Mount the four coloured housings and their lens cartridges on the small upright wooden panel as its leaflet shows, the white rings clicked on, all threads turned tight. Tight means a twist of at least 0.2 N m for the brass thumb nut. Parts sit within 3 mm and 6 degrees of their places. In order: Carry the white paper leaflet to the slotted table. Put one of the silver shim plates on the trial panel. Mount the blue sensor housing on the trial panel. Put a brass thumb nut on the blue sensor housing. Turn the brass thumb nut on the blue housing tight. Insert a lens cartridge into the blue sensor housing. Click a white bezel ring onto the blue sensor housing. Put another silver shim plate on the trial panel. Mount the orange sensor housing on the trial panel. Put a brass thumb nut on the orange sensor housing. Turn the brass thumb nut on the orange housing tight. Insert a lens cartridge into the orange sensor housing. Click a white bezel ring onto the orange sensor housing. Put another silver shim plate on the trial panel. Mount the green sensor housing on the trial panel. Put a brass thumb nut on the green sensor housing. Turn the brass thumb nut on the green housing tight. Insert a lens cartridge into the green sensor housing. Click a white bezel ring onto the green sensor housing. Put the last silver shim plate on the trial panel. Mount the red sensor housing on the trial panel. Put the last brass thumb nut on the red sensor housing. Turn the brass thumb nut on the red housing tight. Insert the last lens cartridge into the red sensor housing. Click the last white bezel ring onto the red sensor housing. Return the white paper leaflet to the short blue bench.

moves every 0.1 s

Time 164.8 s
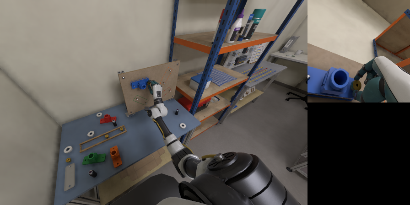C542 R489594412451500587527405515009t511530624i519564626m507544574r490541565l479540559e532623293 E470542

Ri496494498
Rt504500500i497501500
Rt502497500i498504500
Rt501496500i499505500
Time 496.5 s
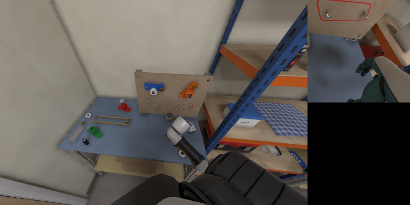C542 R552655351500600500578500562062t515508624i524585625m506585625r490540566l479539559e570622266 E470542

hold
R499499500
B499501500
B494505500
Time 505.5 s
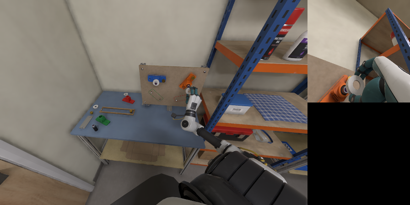C542 R558596391511500599525403497039t515519624i524573625m506573625r490544555l478542550e589605281 E470542

R503498524
R505498532
R505499531t503528492i498485496m500487496
R503498520t503532491i498483496m500485495
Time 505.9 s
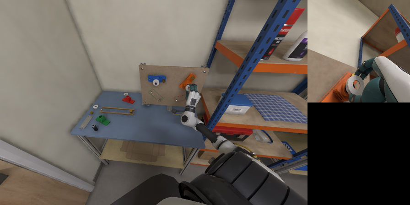C542 R560596402511500599525403497039t515519624i524573625m506573625r490544555l478542550e585606287 E470542

Rt503530491i498484496m500486495
Rt502527493i499486497m500488496
R499498498
hold
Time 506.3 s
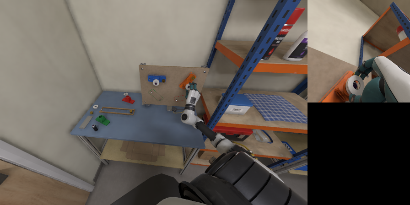C542 R560596404511500599526403497039t515519624i524573625m506573625r490544555l478542550e584606288 E470542

hold
hold
R499498501
R499498502
R499498503
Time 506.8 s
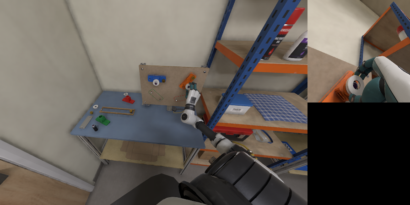C542 R560596404511500599525403497039t515519624i524573625m506573625r490544555l478542550e584606288 E470542

R499499504
R500499504
R500498504
R500498504
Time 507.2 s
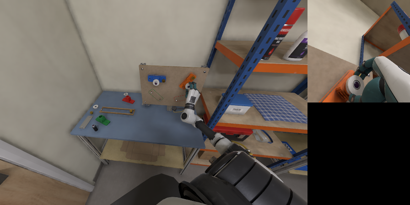C542 R561596406511500599526403497039t515518624i524573625m506572625r490544555l478542550e583607289 E470542

R500498504
R500498504t503531491i498483496m500486495
R500498505t503535489i497482495m500484495
R500498505t504538487i497480494m500482494
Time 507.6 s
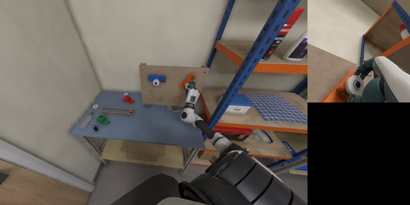C542 R561596407511500599525403498039t515519624i524573625m506572625r490544555l478542550e582607290 E470542

R500498505
R500498504m499483494
R500498506
R500498508
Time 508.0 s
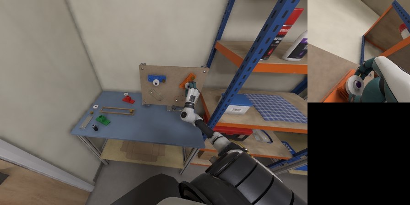C542 R561596409511500599525403497039t515518624i524572625m506571625r490544555l478542550e581607292 E470542

R501499509
R501499510
R501499512
R501499513
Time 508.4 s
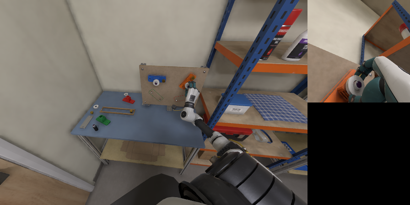C541 R561596410511500599525403497039t515517624i524572625m506571624r490544555l478542550e580607294 E470542

R501499513
R499500502
hold
hold
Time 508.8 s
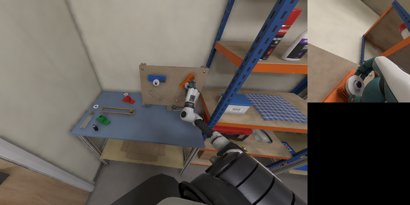C541 R561596410511500599525403497039t515518624i524572625m506571624r490544555l478542550e580607293 E470542

R500499503m500483494
hold
hold
R500499502
R500499500
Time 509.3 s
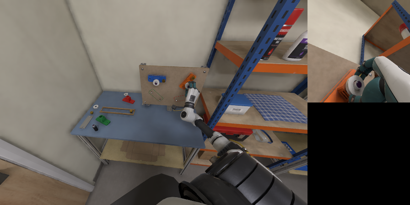C542 R561596409511500599525403497039t515518624i524572625m506571624r490544555l478542550e581607292 E470542

R499498498
R499498497
R499499497
Rt503532491i498485497m500487495
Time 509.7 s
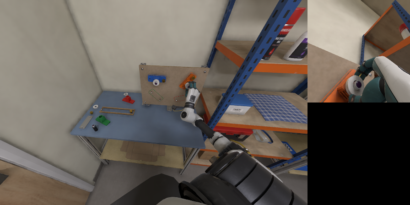C542 R561596408511500599525403497039t515518624i524572625m506571625r490544555l478542550e581607290 E470542

hold
Rt503536489i498483496m500485494
Rt504539487i498481495m499483493
Rt502521496i499490498m500491497
Rt500499500i499500500m500500501
Rt500498500i500502500m500502500
Rt500496500i500504500m500504500
Rt500491499i500510500m500510499r500499502l500499501
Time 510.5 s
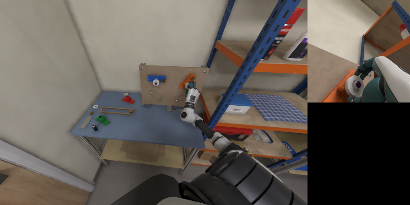C542 R561596408511500599525403497045t515515624i524575625m506574625r490544555l478542550e581607291 E470542

Rt500490500i500513500m500513500r500498506l500499503
R499498499t500495500i500508500m500509500r500498504l501498506
Rr500498506l500499504
Rr500499505
